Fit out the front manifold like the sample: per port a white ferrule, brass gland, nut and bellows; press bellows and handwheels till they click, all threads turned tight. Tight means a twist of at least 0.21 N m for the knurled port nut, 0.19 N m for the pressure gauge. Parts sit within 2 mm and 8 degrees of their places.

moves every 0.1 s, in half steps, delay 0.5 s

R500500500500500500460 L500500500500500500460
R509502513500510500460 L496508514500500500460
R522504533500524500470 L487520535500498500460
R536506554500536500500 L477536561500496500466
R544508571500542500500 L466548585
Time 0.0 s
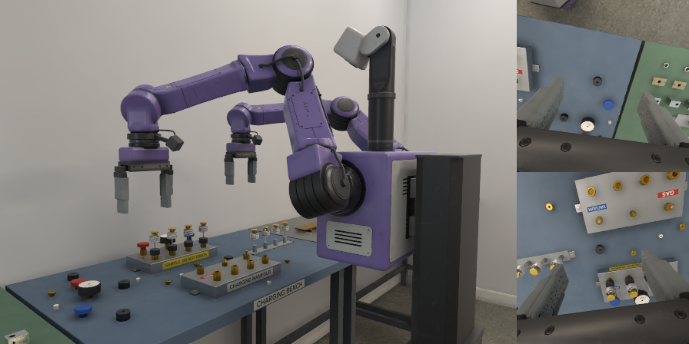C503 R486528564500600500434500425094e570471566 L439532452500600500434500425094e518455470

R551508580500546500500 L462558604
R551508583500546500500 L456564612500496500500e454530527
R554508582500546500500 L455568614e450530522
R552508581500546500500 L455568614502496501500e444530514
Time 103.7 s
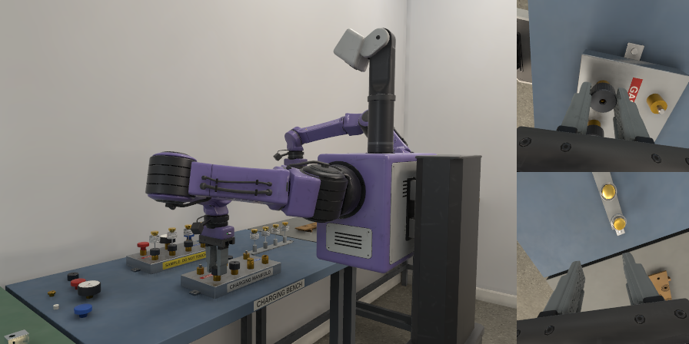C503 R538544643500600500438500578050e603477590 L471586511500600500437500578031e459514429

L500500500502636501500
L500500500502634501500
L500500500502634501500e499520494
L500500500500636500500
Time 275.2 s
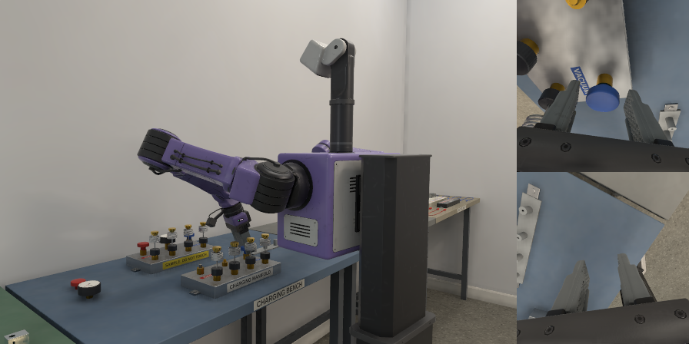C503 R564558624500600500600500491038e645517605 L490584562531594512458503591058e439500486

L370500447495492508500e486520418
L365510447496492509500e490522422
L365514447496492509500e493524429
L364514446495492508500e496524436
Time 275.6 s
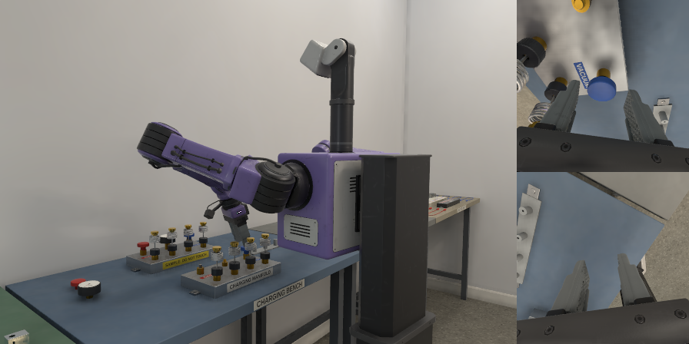C503 R564558624500600500600500491038e645517606 L486577561528595511456502590058e440496482

L364514446495492508500e498524444
L362514445495492508500e500524452
L362516445494492510500
L363516443494492510500
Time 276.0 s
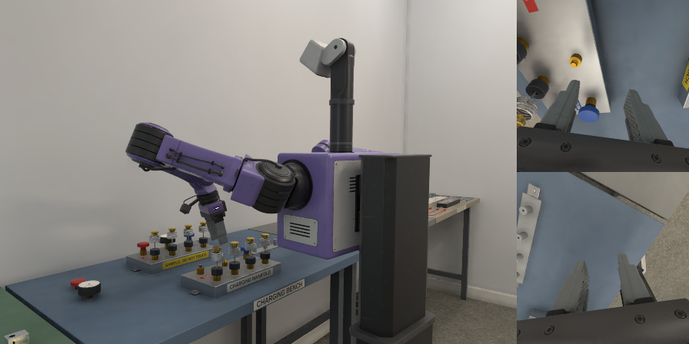C503 R564558624500600500600500491038e645517605 L466575553523597511452502588058e437498468

L365514444494492510500
L365514444494492510500
L364514446495492508500
L362514445495492508500e497520498
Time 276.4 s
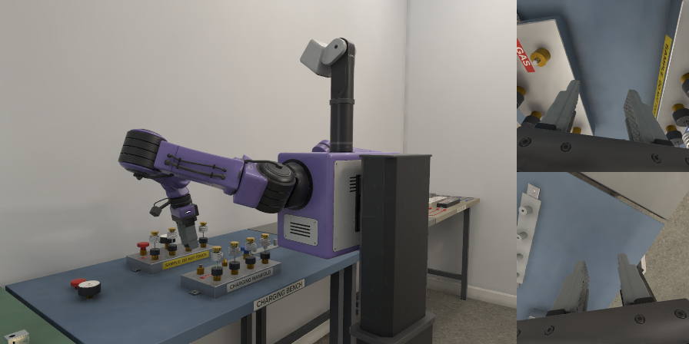C503 R564558624500600500600500491038e645517605 L443577545518598509448501585058e437502458

L362514445495492511500
L363514443494492510500
L365514444494492510500
L366516445494492510500
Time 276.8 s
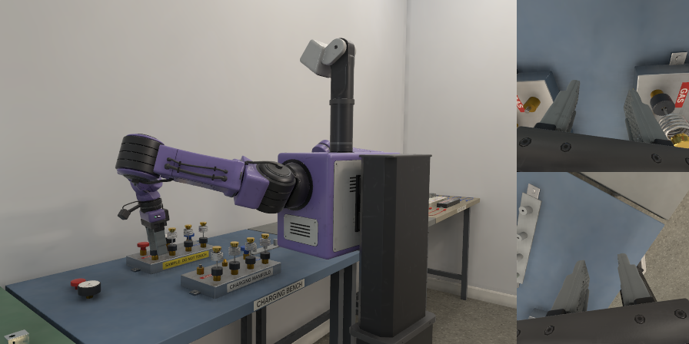C503 R564558624500600500600500491038e645517605 L421579536513599507444501583058e437505454

L377522452494492510500
L394530458494492510500
L421536468495492508500
L451540480498492506500
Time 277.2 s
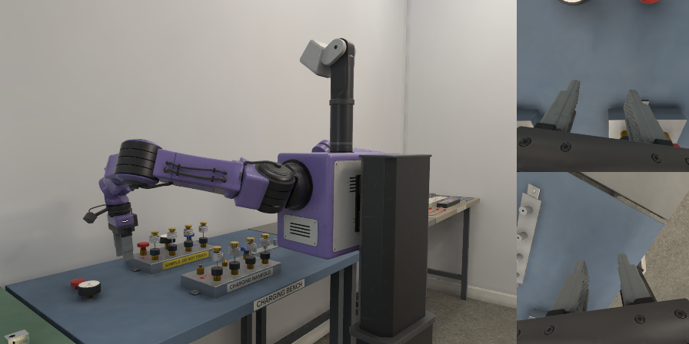C503 R564558624500600500600500491038e645517605 L398581527508600505440501580058e436507455

L476534489500494504500
hold
L497510498499498502500
hold
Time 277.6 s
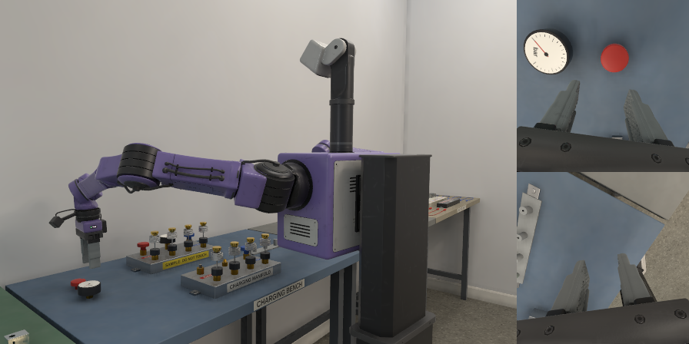C503 R564558624500600500600500491038e645517605 L376585519503600501436501577058e434511464

hold
hold
L501514498
L503530499
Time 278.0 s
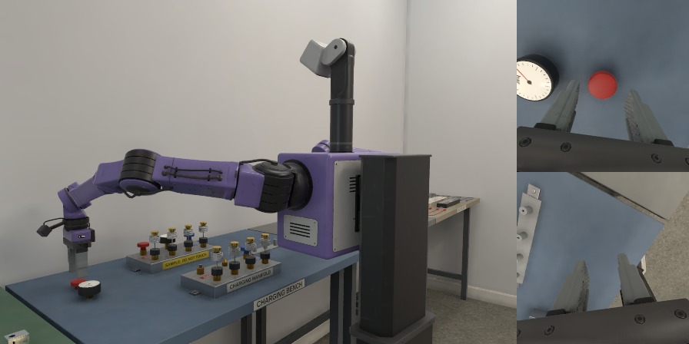C503 R564558624500600500600500491038e645517605 L371590517501600501434500575058e434513466

L503536499
L500534500
L500520500499500502500
L500510500
